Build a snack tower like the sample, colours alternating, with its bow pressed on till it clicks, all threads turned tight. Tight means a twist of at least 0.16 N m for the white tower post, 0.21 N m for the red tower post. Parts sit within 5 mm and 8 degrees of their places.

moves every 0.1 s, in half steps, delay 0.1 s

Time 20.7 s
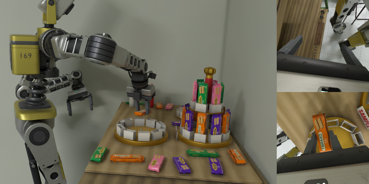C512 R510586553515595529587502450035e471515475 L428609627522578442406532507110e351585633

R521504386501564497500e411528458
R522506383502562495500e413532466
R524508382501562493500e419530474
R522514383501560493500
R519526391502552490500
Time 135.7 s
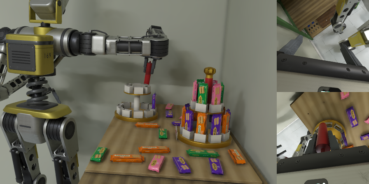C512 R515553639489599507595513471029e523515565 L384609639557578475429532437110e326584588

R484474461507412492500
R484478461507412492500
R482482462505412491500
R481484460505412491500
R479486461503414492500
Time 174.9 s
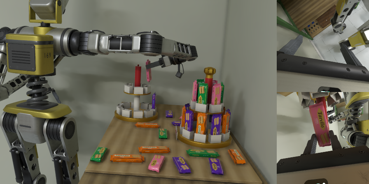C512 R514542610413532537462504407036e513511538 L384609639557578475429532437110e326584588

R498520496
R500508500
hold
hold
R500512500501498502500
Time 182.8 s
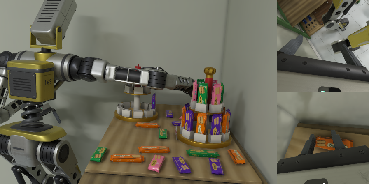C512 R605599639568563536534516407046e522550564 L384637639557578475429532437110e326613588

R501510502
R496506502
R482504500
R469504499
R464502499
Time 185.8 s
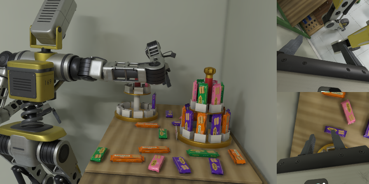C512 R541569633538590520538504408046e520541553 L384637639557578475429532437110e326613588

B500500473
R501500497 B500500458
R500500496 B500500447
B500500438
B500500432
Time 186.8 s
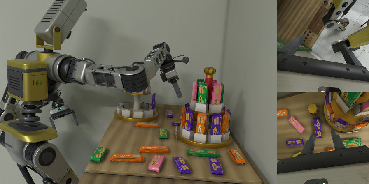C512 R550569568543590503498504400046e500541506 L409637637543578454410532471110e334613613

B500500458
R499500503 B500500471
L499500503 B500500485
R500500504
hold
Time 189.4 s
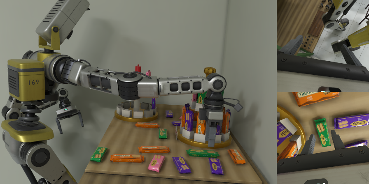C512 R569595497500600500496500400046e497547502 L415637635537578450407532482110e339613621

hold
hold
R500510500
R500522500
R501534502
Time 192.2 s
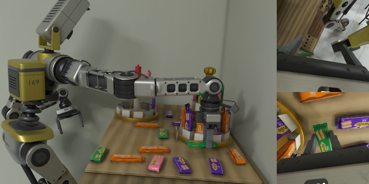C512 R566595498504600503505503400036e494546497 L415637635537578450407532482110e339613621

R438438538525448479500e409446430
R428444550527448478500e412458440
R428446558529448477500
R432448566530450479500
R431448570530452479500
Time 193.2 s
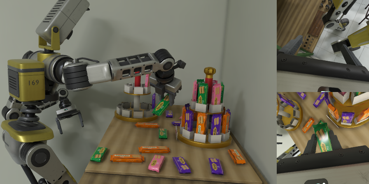C512 R530565532515578561583524450036e456536475 L415637635537578450407532482110e339613621

R437452592535468481500
R442456596535470481500
R444456597538472482500
R450456599538474482500
R453454602539478484500
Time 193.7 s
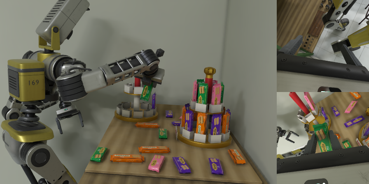C512 R514553558505551586597518483036e452544474 L415637635537578450407532482110e339613621

R458456604539480484500e533532509
R466458605540482486500
R474460608540484486500
R481468609539488488500
R490482604537490489500
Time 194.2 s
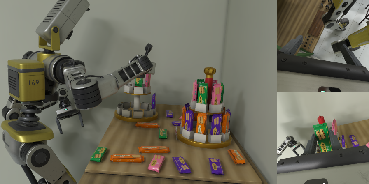C512 R504541587494517598600506505036e463550477 L415637635537578450407532482110e339613621

R498500585530492493500
R501522548516498497500
R502530519505500497500
R502518504
R503506501500500500500
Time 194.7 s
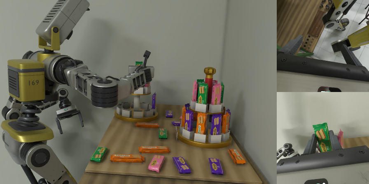C512 R503544602490500600600500510036e476550483 L415637635537578450407532482110e339613621

hold
hold
R500510500
R499522498
R499532498
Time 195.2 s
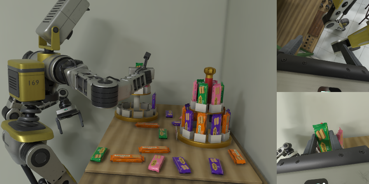C512 R503546602490500600600500510036e476551483 L415637635537578450407532482110e339613621

R500536500
R500534500
R500526500
R500514500
hold
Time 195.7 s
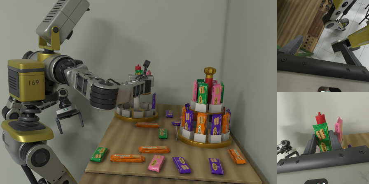C512 R503554602490500600600500510036e476552483 L415637635537578450407532482110e339613621

hold
R500500500
R500500500500500500511
hold
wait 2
R501500497
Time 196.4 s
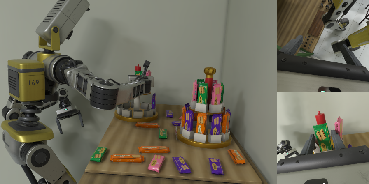C512 R503554602490500600600500510047e476552483 L415637635537578450407532482110e339613621

R503500483
R504502463
R512504437494500501500e449514476
R522508416486500502500
R534518404473500504500
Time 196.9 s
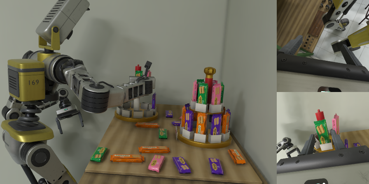C512 R505555592490503599600501510047e469554480 L415637635537578450407532482110e339613621

R543528400462500505500
R548534400456498505500
R550536401453498504500
R551538403455500504500e510480502
R551540403455500504500e515484504
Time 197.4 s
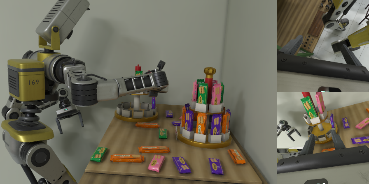C512 R517563564489539592599508508047e461548476 L415637635537578450407532482110e339612621

R551540403455500504500e523480507
R554540404453500503500e532482511
R554542404453502503500
R556542403454502502500
R557542405453500500500
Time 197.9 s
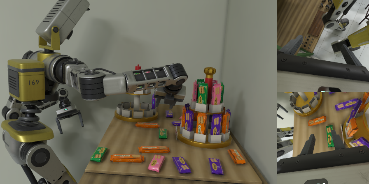C512 R531574537489573567599514502047e468543478 L415637635537578450407532482110e339613621

R557542406453500498500
R559540406453502498500
R561538405453502498500
R562538406452502496500
R565536407452502496500
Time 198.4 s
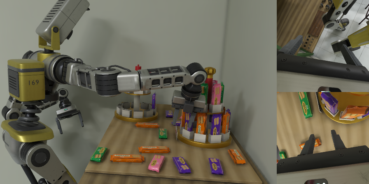C512 R547585510490595531599512494047e480541485 L415637635537578450407532482110e339613621

R566532407451500495500
R567532408451500495500
R567528413455500493500
R562522422456500492500
R548514442466500494500
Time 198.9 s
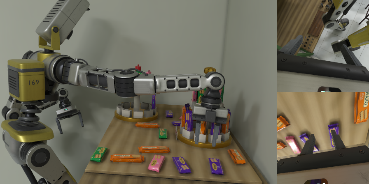C512 R564593484494599488599504487047e494544498 L415637635537578450407532482110e339613621

R534508464478500495500
R518504482488498497500
hold
R504500500
R503500501
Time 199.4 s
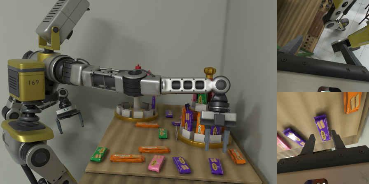C512 R569594477496597474599500487047e501545507 L415637635537578450407532482110e339613621

hold
hold
R500512500
R500524500
R500536500
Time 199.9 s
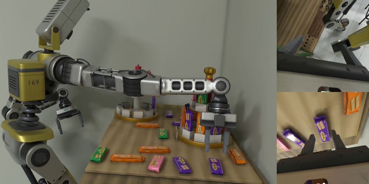C512 R569596477497597474599500487047e501546507 L415637635537578450407532482110e339613621

R502542499
R502538499
R500528500
R500516500
hold
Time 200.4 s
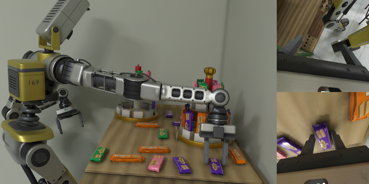C512 R569605477497597474599500487047e501549508 L415637635537578450407532482110e339613621

hold
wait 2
R500500500500500500497
R500500500500500500496
R500500500500500500497
hold
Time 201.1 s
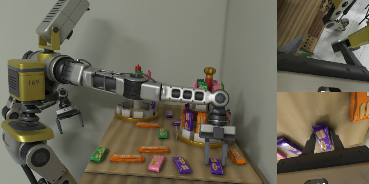C512 R570605477497597474599500487043e501549508 L415637635537578450407532482110e339613621

R500500500500500500497
hold
R500500500500500500497
hold
R500496500500500500497
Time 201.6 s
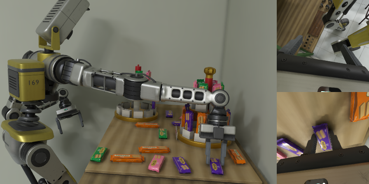C512 R570605477497597474599500487036e501549508 L415637635537578450407532482110e339613621

R500482500
R495466503
R479450517506500504496
R460442532515502508508
R437456554524504513500
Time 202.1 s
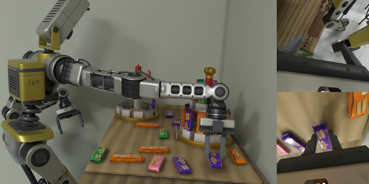C512 R568598479496597476599501487035e499547504 L415637635537578450407532482110e339613621

R417476573529504515500
R410486585535504517500
R413488592538504515500
R420488598539504512500
R424486600541504512500e452490465
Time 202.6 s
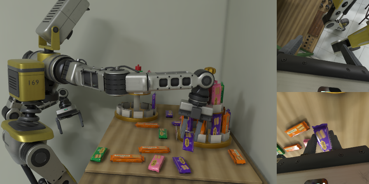C512 R547591498484599503598516487035e485541489 L415637635537578450407532482110e339613621

R429486602542504509500
R436484603543504506500
R442480607543504502500
R446478610544504499500
R449478608543504497500
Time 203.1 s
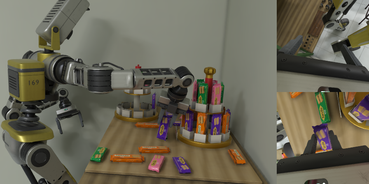C512 R529587526479590539596526492035e472538481 L415637635537578450407532482110e339613621

R454474608544504495500e465512483
R457470611545502492500
R460468612547502491500
R463466608546500489500
R465464608544500486500
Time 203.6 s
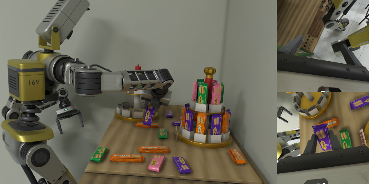C512 R516579556485568572598522500035e464540477 L415637635537578450407532482110e339613621

R466460607543500484500
R468458606543498484500e513526505 Le501500502
R470468600541498485500
R473482588537498485500
R485506556526498490500
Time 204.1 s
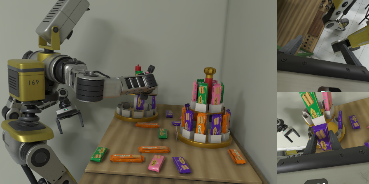C512 R506570585490537593599506508035e466546478 L415637635537578450407532482110e339613621

R496524524
R503520505504500498500
R501508502
hold
hold
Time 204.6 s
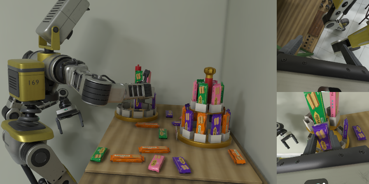C512 R504572592491526596600500510035e470548480 L415637635537578450407532482110e339613621

R502512499
R503524501
R503532501
R500536500
R500534500
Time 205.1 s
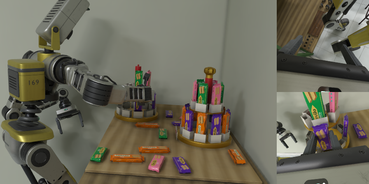C512 R504577592491526596600500510035e471548480 L415637635537578450407532482110e339613621

R500526500
R500516500
hold
hold
hold
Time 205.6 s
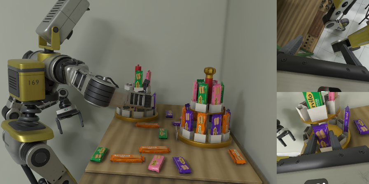C512 R504583592491526596600500510035e472549481 L415637635537578450407532482110e339613621

R500500500500500500511
hold
hold
hold
R500498491
R503496474
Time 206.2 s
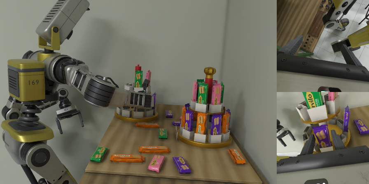C512 R504583592491526596600500510046e472549481 L415637635537578450407532482110e339613621

R509494449498502501500
R516490426496506502500
R527488408492514506500e425498472
R542490396487524510500
R551494392484530512500
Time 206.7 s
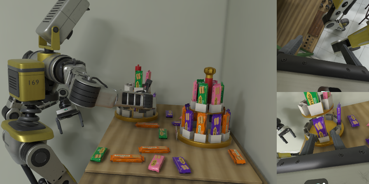C512 R508581576496529596600502504046e459549475 L415637635537578450407532482110e339613621

R556498394482532513500
R560500394482532513500
R565504394480534514500
R569508399478534515500
R571510402480534514500e508474503
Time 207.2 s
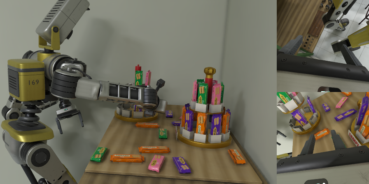C512 R523580546519546587595513472046e447541473 L415637635537578450407532482110e339613621

R574514405479536512500
R580516407477538513500
R583516414479538512500
R588518420480540509500
R593520425479544508500
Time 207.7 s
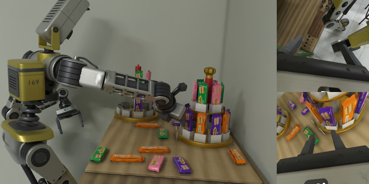C512 R544584520538565566578515439046e453533475 L415637635537578450407532482110e339613621

R595520430480546505500
R600518439484546503500
R605518446485548501500
R607520454488550497500e574514534
R609518464490550494500e575530537
